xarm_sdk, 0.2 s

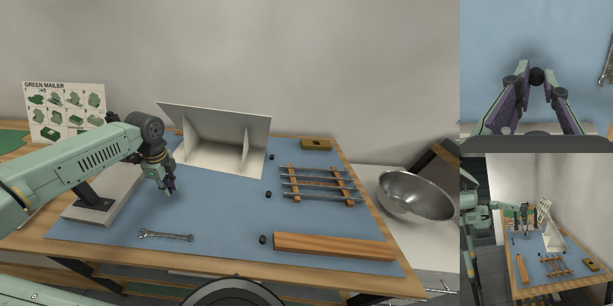R 601 225 75, 0 0 -100, -99 16 0, 18. Base. Camera 240 3 556, 75 3 -66, 3 -100 0
arm.set_servo_cartesian([601.0, 225.4, 74.9, 180.0, 0.0, -99.1])
arm.set_gripper_position(127)
base.move(0.0, 0.0, 0.0)

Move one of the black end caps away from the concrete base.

arm.set_servo_cartesian([604.5, 174.7, 74.9, 180.0, -0.2, -99.1])
arm.set_gripper_position(107)
base.move(-0.1, -0.1, 0.0)
